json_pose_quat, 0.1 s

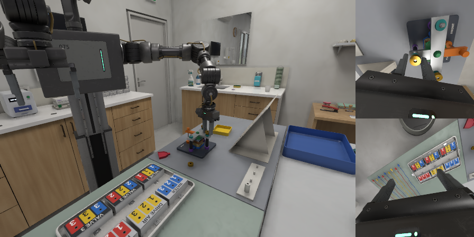R 459 -140 387, 0 0 -100, 0 100 0, 110. L 469 464 113, 0 0 -100, -100 5 0, 34. Camera 1003 -117 465, -76 55 -33, 60 80 -3
{"right": {"position": [0.459, -0.140, 0.387], "rotation": [0.000, 0.000, -1.000, 0.000], "gripper": 0.110}, "left": {"position": [0.469, 0.464, 0.113], "rotation": [0.001, -0.689, 0.725, 0.001], "gripper": 0.034}}

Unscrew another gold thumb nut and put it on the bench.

{"left": {"position": [0.469, 0.463, 0.114], "rotation": [0.001, -0.575, 0.818, 0.001], "gripper": 0.000}}
